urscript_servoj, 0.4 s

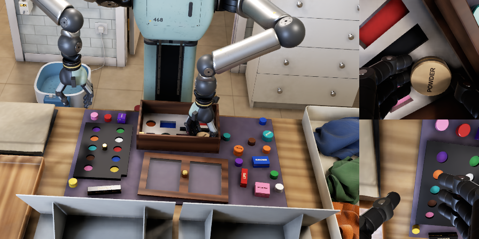R joints 138 62 -137 128 -74 14 49, 413 -333 177, 1 1 -100, -17 98 1, 50, tips 0 -35 145, 23 33 146, 0 33 146, -23 33 146. L joints 101 27 -118 119 -65 -2 47, 417 113 44, -1 0 -100, 67 74 -1, 50, tips 0 50 144, 23 -18 147, 0 -18 147, -23 -18 147. Torso joints 717. Base. Camera 1822 -46 1314, -76 4 -65, 1 100 6
servoj([2.4008, 1.0754, -2.3981, 2.2293, -1.2880, 0.2416, 0.8585]) # right
rq_move(155) # right
set_thumb([0.000, -0.035, 0.145]) # right
set_index([0.023, 0.033, 0.146]) # right
set_middle([0.000, 0.033, 0.146]) # right
set_ring([-0.023, 0.033, 0.146]) # right
servoj([1.7543, 0.4687, -2.0671, 2.0745, -1.1283, -0.0433, 0.8196]) # left
rq_move(154) # left
set_thumb([0.000, 0.050, 0.144]) # left
set_index([0.023, -0.018, 0.147]) # left
set_middle([0.000, -0.018, 0.147]) # left
set_ring([-0.023, -0.018, 0.147]) # left
set_torso([0.717])
set_base([0.000, 0.000, 0.0000])

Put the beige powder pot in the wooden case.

servoj([2.4004, 1.0744, -2.3977, 2.2292, -1.2877, 0.2419, 0.8594]) # right
rq_move(154) # right
rq_move(106) # left
set_thumb([0.000, 0.062, 0.143]) # left
set_index([0.023, -0.023, 0.147]) # left
set_middle([0.000, -0.025, 0.146]) # left
set_ring([-0.023, -0.024, 0.146]) # left
set_base([0.000, 0.000, -0.0005])
